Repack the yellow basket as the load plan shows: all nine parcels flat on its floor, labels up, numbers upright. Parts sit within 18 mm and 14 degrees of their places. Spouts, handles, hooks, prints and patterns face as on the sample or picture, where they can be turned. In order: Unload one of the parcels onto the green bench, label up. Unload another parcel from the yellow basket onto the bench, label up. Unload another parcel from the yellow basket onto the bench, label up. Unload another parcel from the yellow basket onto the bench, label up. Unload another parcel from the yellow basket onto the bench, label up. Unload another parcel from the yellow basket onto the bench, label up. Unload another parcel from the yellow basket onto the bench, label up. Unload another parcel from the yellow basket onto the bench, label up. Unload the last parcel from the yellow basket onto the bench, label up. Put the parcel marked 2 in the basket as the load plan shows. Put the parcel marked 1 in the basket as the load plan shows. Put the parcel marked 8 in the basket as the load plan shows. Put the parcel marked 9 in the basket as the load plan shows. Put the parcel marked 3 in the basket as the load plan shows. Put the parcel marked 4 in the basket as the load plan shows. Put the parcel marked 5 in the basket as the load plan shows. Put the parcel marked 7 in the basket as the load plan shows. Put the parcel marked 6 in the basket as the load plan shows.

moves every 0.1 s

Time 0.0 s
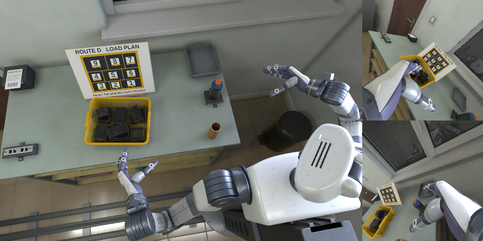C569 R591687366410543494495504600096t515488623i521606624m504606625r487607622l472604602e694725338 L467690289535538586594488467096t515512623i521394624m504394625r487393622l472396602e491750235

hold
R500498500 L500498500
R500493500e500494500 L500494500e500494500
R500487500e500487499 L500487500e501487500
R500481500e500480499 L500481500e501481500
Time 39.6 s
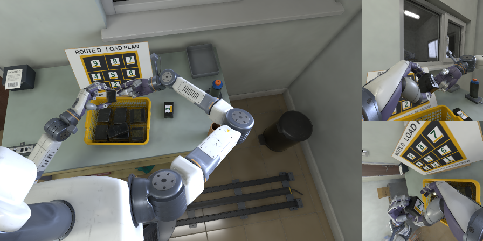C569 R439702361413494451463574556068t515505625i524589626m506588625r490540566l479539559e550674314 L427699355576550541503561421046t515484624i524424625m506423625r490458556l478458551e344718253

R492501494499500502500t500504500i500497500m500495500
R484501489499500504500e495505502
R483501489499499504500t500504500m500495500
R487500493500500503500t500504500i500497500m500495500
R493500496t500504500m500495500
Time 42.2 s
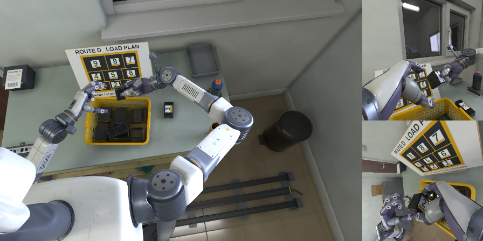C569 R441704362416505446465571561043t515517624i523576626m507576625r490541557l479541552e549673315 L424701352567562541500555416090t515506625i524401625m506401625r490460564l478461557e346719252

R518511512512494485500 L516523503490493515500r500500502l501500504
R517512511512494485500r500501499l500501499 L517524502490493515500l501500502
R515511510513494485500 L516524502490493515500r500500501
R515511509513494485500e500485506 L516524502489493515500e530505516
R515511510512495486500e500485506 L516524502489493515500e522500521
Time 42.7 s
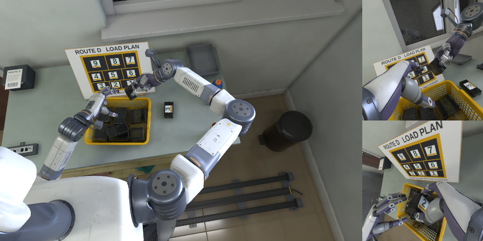C569 R451712368428539443476563573043t515517624i523576626m507576625r490542556l478542551e549666318 L432714354543584533500537407089t515506625i524401625m506401625r490460566l479461560e363724258

R516512511512495486500 L517525502490493515500e514496528
R515512510512494485500 L517525503490493515500e508492533
R515511510513494485500 L516525503490493515500e508488537
R514511509512494485500 L515524503490493514500e516489532
R515512509512494485500 L516525503490493514500e527493524
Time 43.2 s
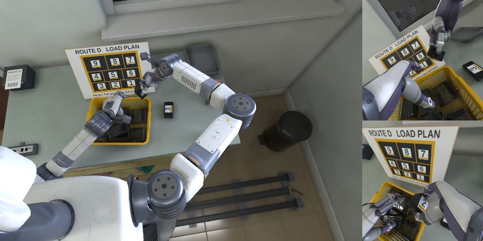C569 R459718373446566447482553583043t515517624i523576626m507576625r490542556l478542551e548660320 L439727355518596522504522402090t515506625i524401625m506401625r490460566l479461560e369720274

R515512509512494486500 L516524503490493514500e532495518
R516512509513495486500 L513520502492495511500
R515512509513495486500 L509513502494496508500
R514512508512494485500 L504507501
R513512508512494485500
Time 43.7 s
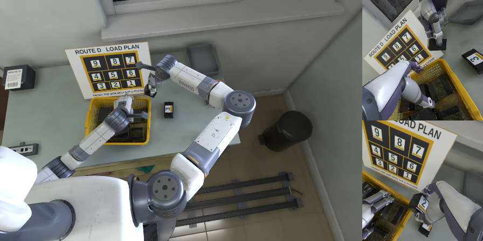C569 R468726378471587460485537592043t515517624i523576626m507575625r490542556l478542551e547658322 L444736355499599510510510401090t515506625i524401625m506401625r490460566l479461560e382718280

R514512509512494485500
R515514508512494485500
R514513508512495486500 L501500500500500501500
R515514508513495486500
R514514508513494485500 L500500500
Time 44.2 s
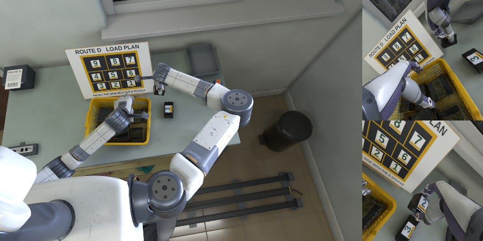C569 R477734384501598482482518597043t515517624i523576626m507575625r490542556l478542551e546658322 L444736355499599510510510401090t515506625i524401625m506401625r490460566l479461560e382718280

R514515508512494485500
R514514508512494485500
R515516508512494485500e496505502
R514522507512495487500e495508502
R512528506510496489500
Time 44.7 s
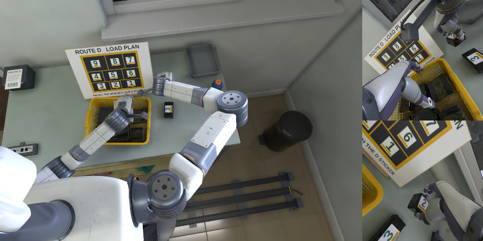C569 R485742389525597503476503597043t515517624i523576626m507575625r490542556l478542551e544661323 L444736355499599510510511401090t515506625i524401625m506401625r490460566l479461560e382718280

R507533504506497493500
R503532502
R500524500
R500515499t501526493i499487497r500501500
R500507500
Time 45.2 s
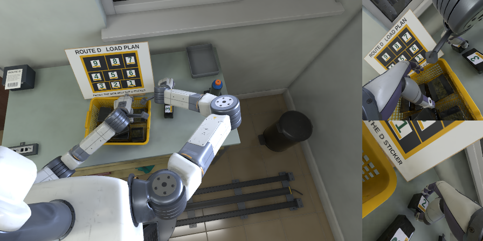C569 R487756390531595509473500596043t515517624i523575625m507575625r490543556l478542551e541668324 L444736355499599510510511401090t515506625i524401625m506401625r490460566l479461560e382718280

R500502500
hold
hold
hold
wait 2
L501501501
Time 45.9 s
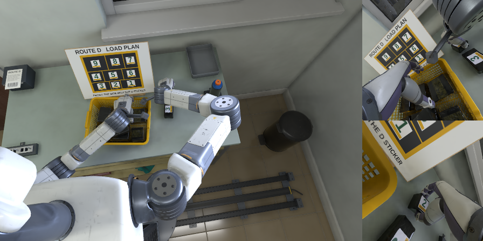C569 R487756390531595509473499596043t514517624i524575625m506575625r490543556l478542551e540669324 L444736355499599510510511401090t515506625i524401625m506401625r490460566l479461560e382718280

hold
hold
hold
Rt501513498i500494499m499493498 L500509500
R500501500t500499500i500499500m500499500 L499520500
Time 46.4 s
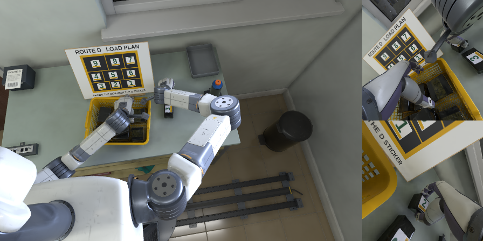C569 R487756390531595509473499596044t514517624i524576625m506576625r490543556l478542551e540669324 L444738355499599510510511401090t515506625i524401625m506401625r490460566l479461560e382718280

R500500500t500498500i500502500m500502500 L499531500500501500500
R500498500t500496500i500504500m500504500 L499534500
R500491499t500493500i500509500m500508500r500499502l500499501 L499531500
R500481500t501494500i500507500m500507500r500500504l501497503e504489501 L500524500500500499500
R501471500t501497500i500504500m500504500r500499504l501498505e507482501 L500519499
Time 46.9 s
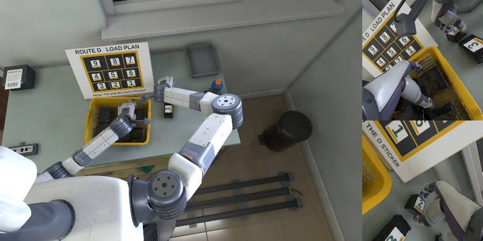C569 R487750390531595509473500596060t514509624i524584625m506584625r490543559l479540553e542667324 L444753355499599510509510401089t515506625i524401625m506401625r490460566l479461560e380721275

R500466500r500497504 L500516500
R500469500t500501500r500497504l500500502 L500510500m501499500
R500477501r500499504l500500503
R501489501r500501503
R500496500r500500502l500500503
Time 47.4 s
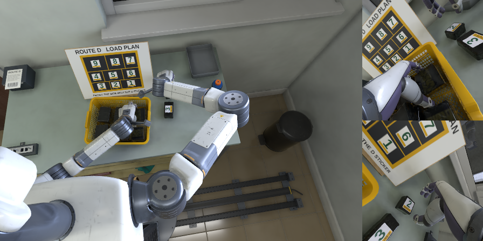C569 R487739390531595509473500596059t515510624i524584625m506584625r490541565l479539558e545660323 L444757355500599511509511401089t515506625i524401625m506401626r490460566l479461560e380721274

Rr500500502
hold
Rt500495500i500505500m500505500 Lt500496500i500505500m500504500
R498498500499500503500t500483500i500517500m500517500 L500500501
R495495499497500507500t501482500i500518500m500522500 Lt500496500i500505500m500504500
R493491498495500512500t500484499 Lt500497500i500505500m500505500
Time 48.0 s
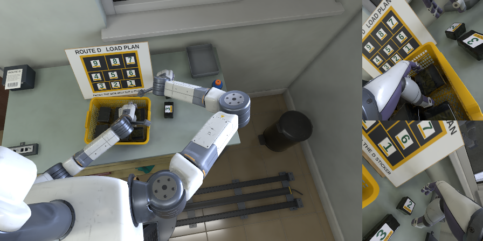C569 R486738390527596507473500596089t515496624i524600626m506599626r490540566l478539559e546659322 L444757356500599511509511401081t515502625i523406625m507405625r490460566l479461560e380721274

R492488497494500516500i500506499 L500500500t500497500i500505500m500505500
R490486497494500517500i500503499 Lt499497500i500505500m500505500
R490487497494500518500 L500500501t499497500i500501500m500505500
R490487497494499518500e509493493 Lt500502500m500505500e498498504
R490488497494500518500 Lt501500500i500501500m500501500
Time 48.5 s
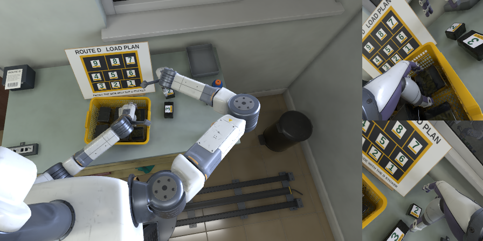C569 R480731388497600496472503596096t515488623i524605624m506607625r490540566l478539559e552657318 L444757356500599510509510401074t515500625i524410625m506411626r490460566l479461560e380721275

R490487497494500517500 Lt501489500i500506500m500504499r500500499l500500499
R490488497494500517500 L499500501t501477500i500511500m500508499r500500497l500500497
R491488497494500517500 Lt500471499i499513500m500512498l501500497
R491489497493500518500 L500498501t500473499i499514500r500500497
R490488497493499518500 L500489501t501473498i499515499m499514498r500500497l501499497
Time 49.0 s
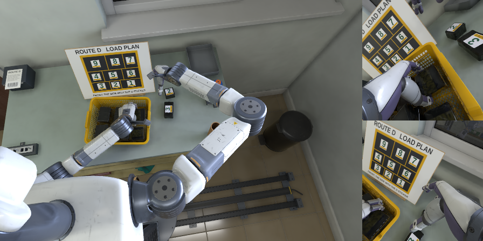C569 R473724386466593485471505595096t515488623i524606624m506607625r490540566l478539559e555656315 L443756356500599510509510401070t515497625i524412625m507412625r490460563l479461557e380721275

R489489497494500518500 L500478501
R489489497494500518500 L500465500r500500497l500500498
R490489496493500517500 L499457500500500499500t502472498r500499497l500500498
R490489496493500517500 L496455502501498494500
R489489496494500518500 L492458504502497490500e493497504
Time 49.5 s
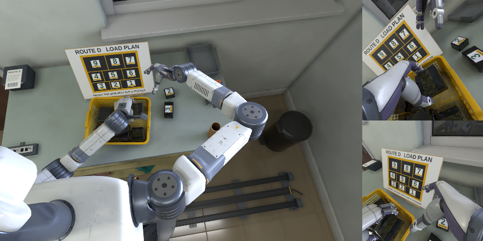C569 R467718383439575474468507595096t515488623i524606624m506607625r490540566l478539559e556661312 L443739357503599511511511401070t515498624i524413625m506413625r490459559l479460553e380719278

R488489496494500518500 L488468505502496486500r500499498l500499498e488500498
R488489497494500518500 L486475506503495484500e486503493
R488490497493499518500 L485480505503494483500e481502493
R489490496493499517500 L486480505504494483500r499499499l500499499e476499497
R488490496494500517500 L486480506504495483500e473497499
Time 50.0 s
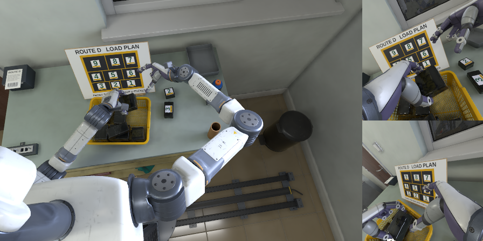C569 R461712382421552467466507594096t515488623i524606624m506607625r490540566l478539559e555670310 L437726359526595517521512403070t515498624i524413625m506413625r490458557l478459551e372719277

R488490496494500518500 L486480506504495482500e472496499
R488490496494500518500e491526494 L487481506503495482500e475495498
R488490496493500518500e488530493 L487481506503495482500e481498493
R488490496493500517500e486531492 L487481505503495483500e489502489
R488490496493500518500e484531492 L486481505503494483500e493504486
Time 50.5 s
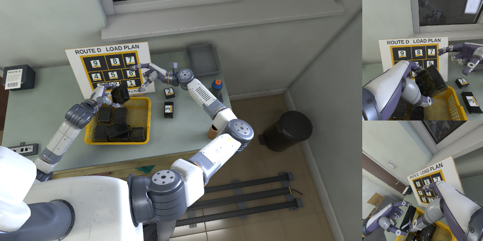C569 R453705379409517462463507593096t515488623i524606624m506607625r490540566l478539559e550684306 L431714363555579528534509407070t515498624i524413625m506413625r489458556l478459551e360718274

R487490496494500518500e482531492 L487481505504494483500
R486491496494500517500e480531491 L487481505504495483500
R482490493494499517500e478531491 L487482505503495483500
R478489492495500515500e477528491 L488482505503495484500
R476491491496500510500e480523492 L490486504503496487500
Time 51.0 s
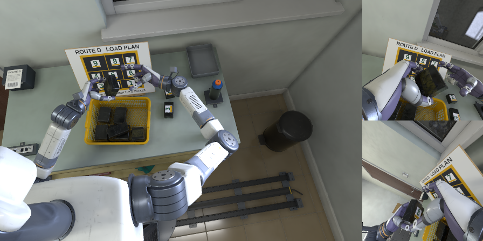C569 R445698376409485462461506592096t515488623i524606624m506607625r490540566l478539559e540699302 L425703366573557538545502411070t515498624i524413625m506413625r489458556l478459551e359720267

R479494491e485516494 L493489503502497490500
R487497494500500501500 L497495501501498495500
hold
hold
hold
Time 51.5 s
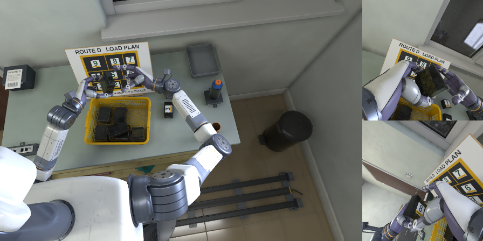C569 R439696374409481462460505592096t515488623i524606624m506607625r490540566l478539559e536704300 L423700367576550541548500412070t515498624i524413625m506413625r489458556l478459551e360721265

R490500494500500501500t500509501i500495501m500495500e493507497
R480499489500500502500e487512494 L499500500
R478497489500499502500t500508501i500495501m500495500e487511496 L499500500
R484496493t500506500i500500499m500495500
R492498497500500501500t500506500i500503498m500495500
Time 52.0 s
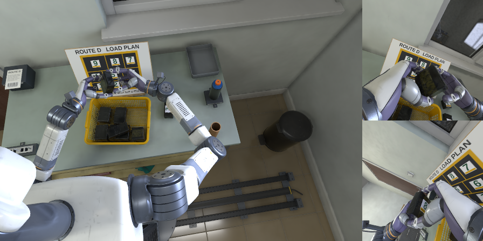C569 R431695370410479461460504591085t515498624i523596627m506600625r490540566l478539559e531708299 L423700367576550541548500412070t515498624i524413625m506413625r489458556l478459551e359721265

Rt500505500i500508498m500495500
Rt500506500m500495500
Rt500506500m500495500
Rt500505500m500495500
Rt500500501m500495500
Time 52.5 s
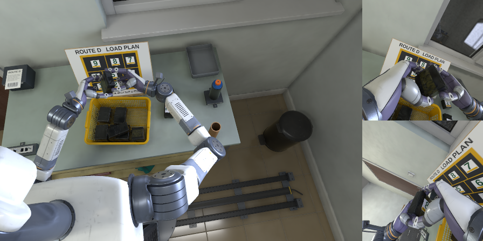C569 R431695369410479461460504591078t515505624i524603625m506594625r490540566l478539559e531708298 L423700367576550541548500412070t515498624i524413625m506413625r489458556l478459551e360721265

Rt500509500i500496501r500500499
R500500500t501520499i500491503m500491500r500500497l501500498
Rt502529497i499488503m500488499
Rm500486499r500500497l501501497
Ri500492501m500485498r500500497
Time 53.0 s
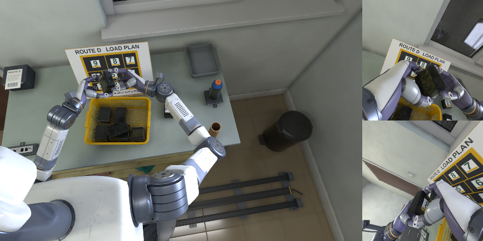C569 R431695369410479461460504591072t515508625i523597627m506593625r490540563l479539557e531708298 L423700367576550541548500412070t515498624i523412625m506413625r489458556l478459551e359721265

Rt501526496l500500498
Ri500493501r500500497l500500498
Ri500495501l500500498
Rr500500497l500501498 Lt502479500i499511500m500510499
R500499500 L500499500t500493500i500504500m500503500
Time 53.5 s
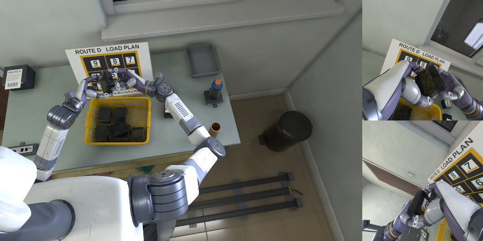C569 R431695369410479461460504591071t516509624i523596627m506593625r491540560l479540554e531708299 L423700367576550541548500412070t515498625i523412625m506413625r489458556l478459551e359721265

R500498500t500526497m500484499r499501498l500501498 L501498500t500501500i500499500m500499500
R500497500 L501497500t500503500i500497500m500497500
R502498501 L499496499t500505500i500495500m500495500
R511501504500500498500r500501499l500501499 L491492495500501500500t500511499i500487500m500486500r500501502l500501504
R521505507500501496500 L484490491500502501500t500507500i500489500m500488500r500502506l500501503
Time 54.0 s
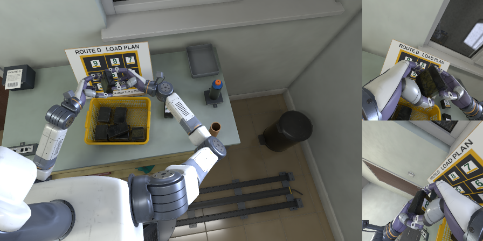C569 R432695370410479461460505591071t515509625i523596627m506594625r490541557l478541552e532707299 L422698366577550541547500412085t515505624i523404625m506405626r489458557l478459551e358721266

R526509505501502490500 L487496492502507504500t500503500i500494500m500493500r500500505l501502506
R525512501502502485500r500501499 L494504495504512507500r500501503l501500503
R525512500502503481500 L499509497505515509500m500501500r500500502l500499503
R523512499501503481500 L501510498505516510500r500500502l500500502
R523512499501503480500e533463502 L502510498505516510500r500500502l500500502
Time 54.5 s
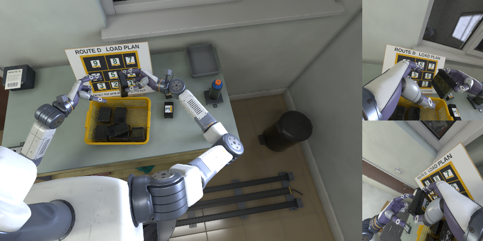C569 R445701372406505466466512593071t515509625i523596627m506594625r490542556l478542551e547696298 L419700363577557528528511404094t515508624i523398625m506398625r490459563l478460557e344715266

R523513499502503480500e529462503 L502511498504516509500r500500502
R524512499502503480500 L502511498504516509500r500500502l501500501
R523512499502503481500 L502510498505516509500
R522512499502503480500 L502510498505516509500r500501501l501501501
R522513499501503480500 L502511498505516509500
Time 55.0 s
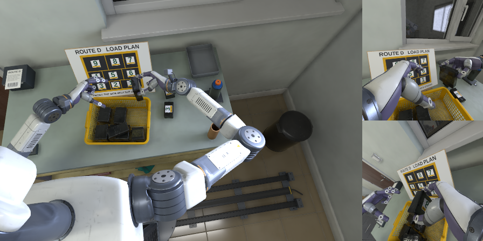C569 R458709371412539472477519596071t515509625i523596627m506594625r490542556l478542551e559677300 L420706361572569512496521402094t515508624i523398625m506399625r490459565l479460559e333705271

R522512499501503481500 L503511498504516509500
R522513499502503481500 L503510498504516509500
R522513499502503480500 L503509498505516509500
R522513499501503480500 L503510497505516509500
R521513499501503480500 L503511497505516509500
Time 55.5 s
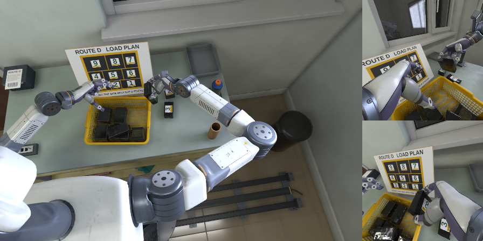C569 R470717371430568478490522597071t515509625i523596627m507594625r490542556l478542551e564667299 L421712359561579498465525410094t515508624i523398625m506399625r490460566l479461560e329697278

R521513499502503480500 L503511498505515509500
R520513499502503480500 L504510498505515510500
R521514499502503480500 L504510497505516510500
R521514500502503480500 L504511497505516509500
R520514500502503480500 L504511497504516509500
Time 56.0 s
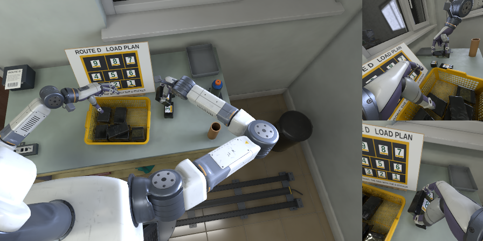C569 R482725371457589484504519598071t515509625i523596627m507594625r490542556l478542551e564665300 L422718358545589491437524426094t515508624i523398625m506399625r490460566l479461560e330693285

R520514499501503481500 L504511497504516510500
R520515499501503481500 L503510497505516510500
R521515499501503480500 L504511496505516509500
R520515499502503480500t502525496r500501500 L504511496505516509500
R520515499502503480500 L504511497504515509500
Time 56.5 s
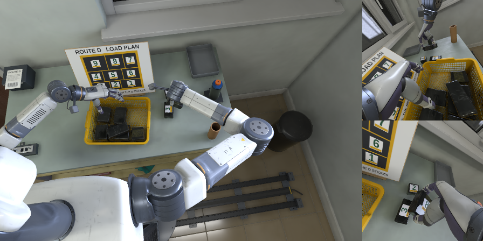C569 R494733371490599489516513598071t515509625i523596627m507594625r490543556l478542551e561668303 L424725356525596488415516450094t515508624i523398625m506399625r490460566l479461560e335691292

R520515499501503480500e492505510 L504511497504515509500e508492514
R520515499501503480500e491506510 L504511496505516510500
R520517500502503480500e490508510 L503511496505516510500
R517523499502503482500 L504511496505516509500
R515529499501503485500 L504511496505515509500
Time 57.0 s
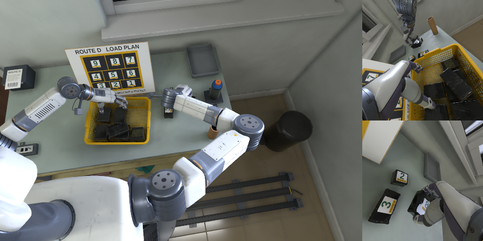C569 R506743371524597492524502597071t516509624i523597627m507594625r490543556l478542551e556672307 L425731354505600492403503477094t515508624i523398625m506399625r490460566l479461560e340688299

R509533499500501491500 L504512496504515509500
R504533500 L504511496504515509500
R501525500 L503509497504512507500
R500515499 L502506497503509505500
R499506499
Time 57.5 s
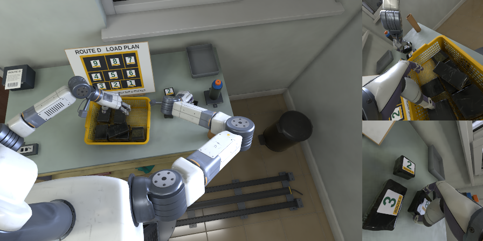C569 R509756371532594492525500597071t515509624i523597627m506594625r490543556l478542551e552678308 L426736352490600500400490500094t515508624i523398625m506399625r490460566l479461560e345686303

R499505499500500500500 L500501500
hold
hold
hold
hold
R500504499t501513500i500497501m500491500 L501509501503500500500t500488500i500512500m500511500
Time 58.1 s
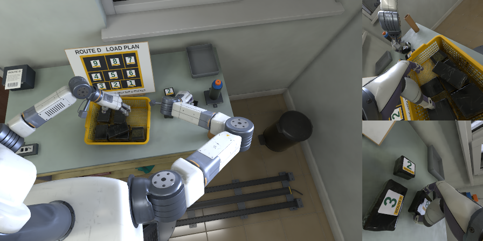C569 R509756371532594492526499597071t514509624i523597627m506594625r490543556l478542551e552679308 L426736352490599501401490501093t515507624i523399625m506399625r490460566l479461560e345686303

R500503499t500499500i500499500m500499500 L501519500507500500500
Rt500498500i500502500m500502500 L501529499510501500500t500489500i500510500m500511500
R500501499t500497500i500502500m500504500 L501532499511501500500i500501500m500503500
R500494498t501487499i501504499m500511500r500499502l500499501 L500529498508500500500i500502500m500502500
R500484499t501483499i501506498m500508500r500500504l501498505 L500523499505500500500t500491500i500504500m500504500r500500499l500500499
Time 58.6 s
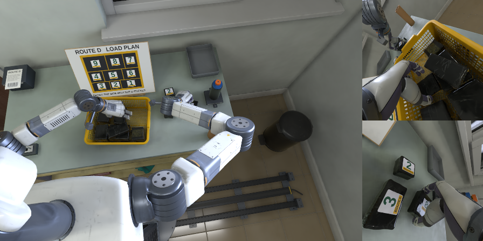C569 R509755371532594492525500597082t514503624i523600626m506599626r490543556l478542551e552678308 L426749352490598515401489500069t515494625i523410626m506411626r490460566l479461560e344692298

R500471500t501489500i501505498m500501500r500499504l500499503e506486501 L500516500t499500500i500501500m500501500r500500501l500501500
R500464500t500497500l501498505e508482501 L500513500t500494500i500502500m500504500r500499500l500500499
R500469500t500502501r500497504l500499504 L500511500t500504500i500499500m500499500r500500501l500500501
R500478500i500501500r500498504 L500510500
R500488500i500499500r500499505 L500507500t500504500
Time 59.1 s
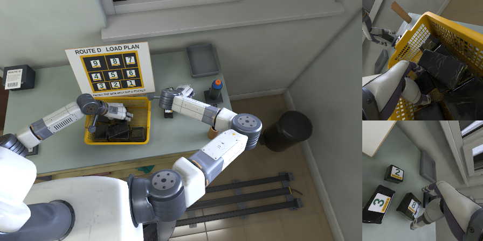C569 R509740371532595492525500597093t515492624i523601626m506600626r490540564l478539558e556672308 L426757352490598517401489500066t515493625i523412626m506412626r490460566l478461560e345695296

Rt500501500r500500502l501500501 L500502500
Rr500500502l501500501
hold
R499500500t500504500i500496500m500496500 Lt500497500i500504500m500505500
R497498500498501503500t500505500
R493495501497501506500m500495500 Li500504500m500505500
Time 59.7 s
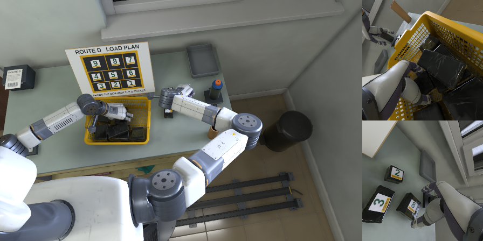C569 R508740371530595491526501597085t515497625i523596626m506597625r490540566l479539559e556671308 L426757352490598517401489500062t515492625i523415626m506416626r490460566l478461560e345695296

R489491501496501510500t500504500i501497500m500496500 L499500500t500497500i500504500m500505500
R485488501494501513500t500502500i501500500m500499500 Li500504500m500505500
R483487500493502515500t500511501i500496500m500495500r500500498l500500499 L499500500t500497500i500505500m500505500
R482487500493502516500t500503500i500501500m500498500r499500500l500499500 Lt500502500i500505500m500500499
R482488500493502516500t500510500i499496500m500494499r500500498l500500499 Lt500497500i500501500m500502499l501500499
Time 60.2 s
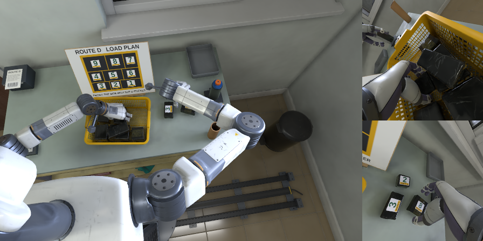C569 R499734370508598480526518595072t515505625i524593626m506592626r490540565l479539559e557669308 L426757352490598517401489500057t515492625i523420626m506420626r490460566l478461560e345695296

R482488501493502516500t500495500i500500499m500502500r500500501l500500501 L499500500t501485499i500505499m500507498r500499498l501500498
R483488501493502515500t500495499m500502500 Lt502474497i499509499m500512498r500500497l501500497
R483488501493502515500 L499498500t502473496i499512498m500513497
R482488500493502516500 L500488500t501473495i499514498m500515497r500500497l501500497
R482488500493502516500t500499500e500497501 L500476500r500500497
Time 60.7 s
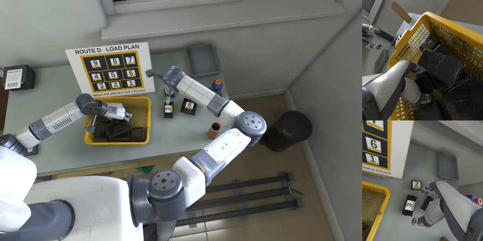C569 R489727370480592468522537591077t515501624i524593625m506593625r490540566l479539560e557668308 L425755352490598517401489500053t516489625i523420625m506421625r490460563l479461557e344694296

R482488500493502515500e501496501 L500463500501500499500l501500497
R482488500493502515500e499501501 L500454500501500498500r500500497
R482489500493502516500e499503500 L500456500503502494500l500500498
R482489500493502516500 L499463500506504489500
R483489500494502515500 L498473499508505485500r500499498l500499498
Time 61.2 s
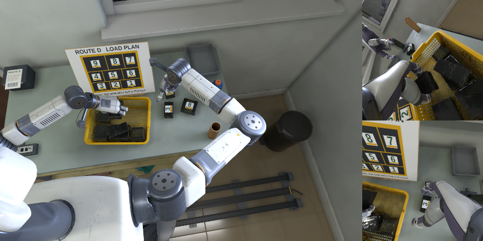C569 R478721370454578457512553584077t515501624i524593625m506593625r490540566l479539560e556668309 L426735353499597522400498503053t515489624i524421625m506421625r490460559l479461553e338689296

R482489500494502515500 L498479499509505484500
R482490499493501515500 L498483498508505483500
R481489500493501516500 L498484499508505483500r500499498l500499499
R482490500493502516500 L498485500509505484500
R482490500493502516500 L498485500509505484500
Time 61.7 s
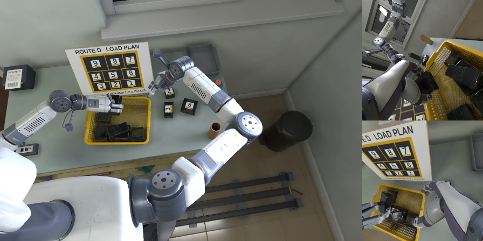C569 R469715369436559451499563577077t515501624i524593625m506593625r490540566l479539560e554672310 L426725352526590535404523513053t515489624i524421625m506421625r490459557l479459552e330692286

R481490500493502515500 L499484499509506484500r499498499l500499499
R481490499493502515500 L498485499509506484500
R481490500493502516500 L499485499509505483500
R481491499493502516500 L499485499509505483500
R481490499493502515500 L500485499509505483500
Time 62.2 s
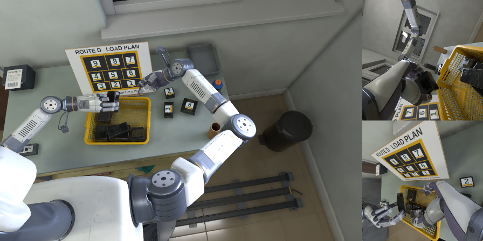C569 R457708369420529447481571568077t515501624i524593625m506593625r490540566l479539560e551678310 L426715352557569545418549529053t516489624i524421625m506421625r490457556l478458551e331700276

R481490499493502515500 L499486500509506484500e511516489
R481490499493502515500 L499486500509506484500
R480491499493502515500 L499485501509505484500
R476491496494502514500 L501486500509505484500
R473491492495501512500e490513500 L501487500508505485500
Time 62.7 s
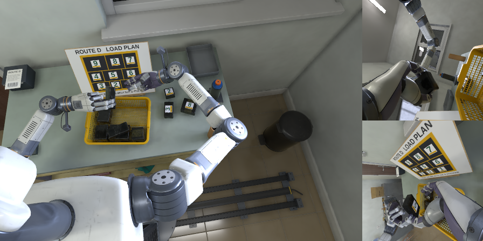C569 R448702368414503448466572560077t515501624i524593625m506593625r490540566l479539560e546686310 L427707352576544547436563544053t516489624i524421625m506421625r490457556l478458550e339709272

R475494490496501508500e493508501 L500489500507504488500
R480497490 L499492500505503491500
R488499493 L500495500503501495500
L500498500501500498500
R500500500
